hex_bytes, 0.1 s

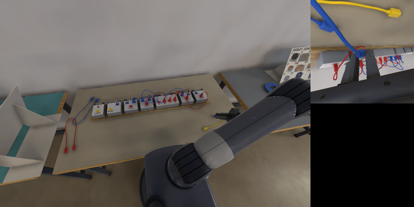R 423 682 391, -65 61 44, -57 -1 -82, 15. Base. Head -10 54. Camera 770, 0 81 59, 100 0 0

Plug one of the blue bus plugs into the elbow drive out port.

73F7E07C68548BF85FFFF800800800800800
